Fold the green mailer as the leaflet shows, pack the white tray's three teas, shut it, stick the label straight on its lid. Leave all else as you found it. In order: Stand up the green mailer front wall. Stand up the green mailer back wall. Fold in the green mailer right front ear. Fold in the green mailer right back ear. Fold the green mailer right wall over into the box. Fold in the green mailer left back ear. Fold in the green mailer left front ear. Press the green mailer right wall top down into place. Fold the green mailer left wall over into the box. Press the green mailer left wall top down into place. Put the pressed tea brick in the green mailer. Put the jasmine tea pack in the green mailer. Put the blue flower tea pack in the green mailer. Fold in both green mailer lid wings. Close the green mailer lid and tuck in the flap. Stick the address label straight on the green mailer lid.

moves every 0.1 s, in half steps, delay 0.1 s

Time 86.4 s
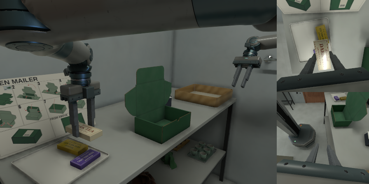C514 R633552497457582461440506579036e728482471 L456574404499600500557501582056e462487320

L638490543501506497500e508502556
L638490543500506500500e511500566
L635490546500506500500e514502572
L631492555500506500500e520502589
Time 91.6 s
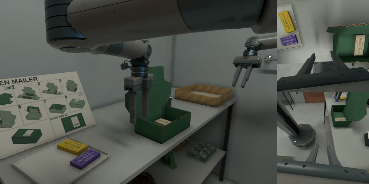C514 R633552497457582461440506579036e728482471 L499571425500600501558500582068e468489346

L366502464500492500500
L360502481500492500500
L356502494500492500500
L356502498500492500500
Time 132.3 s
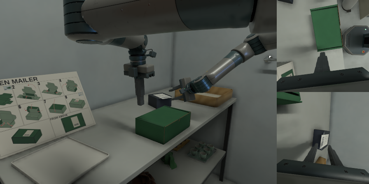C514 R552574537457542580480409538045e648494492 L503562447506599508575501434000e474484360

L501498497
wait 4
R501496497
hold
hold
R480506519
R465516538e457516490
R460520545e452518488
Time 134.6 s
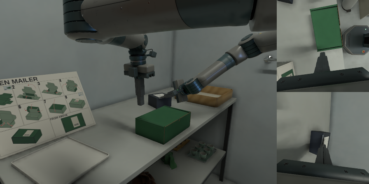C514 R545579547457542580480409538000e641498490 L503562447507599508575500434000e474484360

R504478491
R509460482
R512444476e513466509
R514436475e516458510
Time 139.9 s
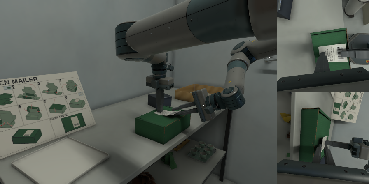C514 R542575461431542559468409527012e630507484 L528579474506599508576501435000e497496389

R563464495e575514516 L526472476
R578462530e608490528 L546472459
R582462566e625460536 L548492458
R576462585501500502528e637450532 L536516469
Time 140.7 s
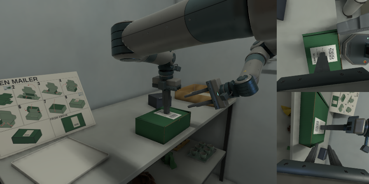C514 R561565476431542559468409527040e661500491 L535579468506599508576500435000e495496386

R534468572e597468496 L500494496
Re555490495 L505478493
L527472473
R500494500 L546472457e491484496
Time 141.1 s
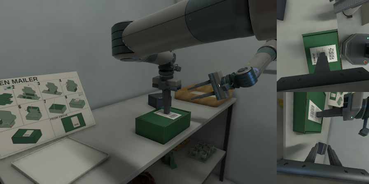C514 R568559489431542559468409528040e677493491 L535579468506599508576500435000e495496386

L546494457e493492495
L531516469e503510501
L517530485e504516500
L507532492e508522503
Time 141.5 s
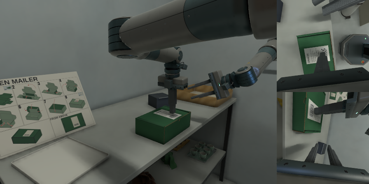C514 R568559489431542559468409527040e678493491 L542577462506599509576501435000e493494385

L503522496
L500506496
L494472487
L486434471500500500540
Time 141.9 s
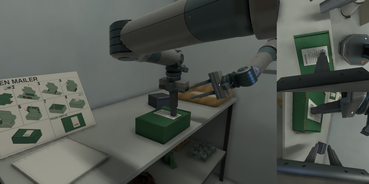C514 R568559489431542559468409527040e678493491 L542580462506599509576501435000e494496385

L469410446500500500540
L453406420500500500540
L442418402500500500527e427452418
L437428393e427452407
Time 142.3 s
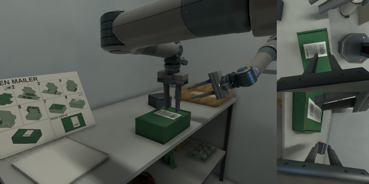C514 R568559489431542559468409527040e678493491 L539569455506599509576501435042e487490379

L435432392
L439436396
L455452424
L475472454
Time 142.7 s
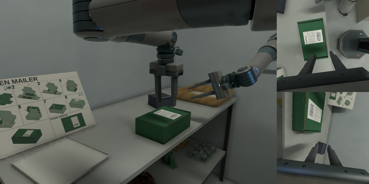C514 R568559489431542559468409527040e678493491 L529558439506599509576501435060e475482363

hold
hold
hold
hold
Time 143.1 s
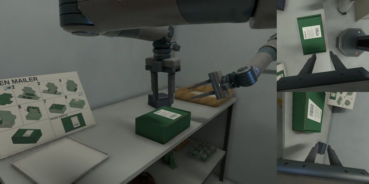C514 R568559489431542559468409527040e678493491 L525555433506599509576501435060e473480358

hold
hold
hold
hold
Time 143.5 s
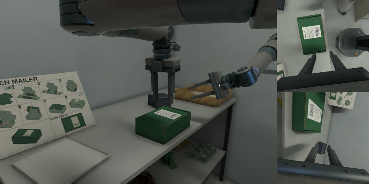C514 R568559489431542559468409527040e678493491 L525555433506599508576501435060e473480358

hold
hold
hold
hold
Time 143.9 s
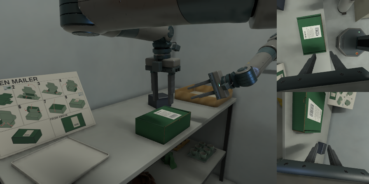C514 R568559489431542559468409527040e678493491 L525555433506599508576501435060e473480358

done
